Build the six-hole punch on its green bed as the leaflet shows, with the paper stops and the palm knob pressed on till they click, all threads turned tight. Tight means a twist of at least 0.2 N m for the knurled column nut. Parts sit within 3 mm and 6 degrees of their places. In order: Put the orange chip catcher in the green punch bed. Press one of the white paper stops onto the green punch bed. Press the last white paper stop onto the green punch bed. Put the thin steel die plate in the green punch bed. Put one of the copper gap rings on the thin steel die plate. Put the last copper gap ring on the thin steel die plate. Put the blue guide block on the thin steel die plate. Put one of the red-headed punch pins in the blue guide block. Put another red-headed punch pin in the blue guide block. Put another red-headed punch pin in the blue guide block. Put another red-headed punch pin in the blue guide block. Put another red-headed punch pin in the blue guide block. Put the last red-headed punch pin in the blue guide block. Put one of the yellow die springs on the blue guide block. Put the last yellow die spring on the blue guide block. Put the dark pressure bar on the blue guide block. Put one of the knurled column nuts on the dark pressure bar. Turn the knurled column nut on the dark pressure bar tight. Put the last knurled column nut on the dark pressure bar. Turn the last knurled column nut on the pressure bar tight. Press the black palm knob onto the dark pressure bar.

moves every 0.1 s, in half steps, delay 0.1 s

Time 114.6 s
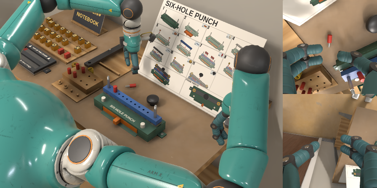C540 R559677416500600499413500550040t500471646i512528646m488528646e540649351 L493709535500600499521499402024t500521629i512480630m488480630e420649551

L500510500
hold
hold
hold
L500512500
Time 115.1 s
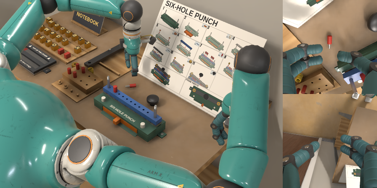C540 R559677416500600499413500550040t500471646i512528646m488528646e540649351 L493711535500600499519499402024t500521629i512480630m488480630e420651551

L502528501
L502550501500498500500e503514502
L500564500500496500500
L500560500
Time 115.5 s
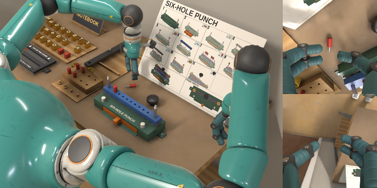C540 R559677416500600499413500550040t500471646i512528646m488528646e540649351 L493719535500600499520499402024t500521629i512480630m488480630e421654552

L500548500
L500534500
L500522500
L500510500
